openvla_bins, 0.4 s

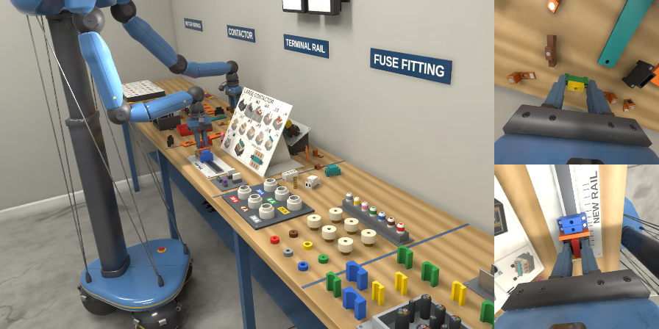R -198 -86 2070, 8 92 38, -90 23 -37, 21. L -66 -314 2623, 8 92 38, -59 -26 76, 41. Base. Camera 1623, -8 -92 -38

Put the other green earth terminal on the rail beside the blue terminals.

130 117 110 128 128 128 56 128 135 131 130 128 127 3 128 128 128
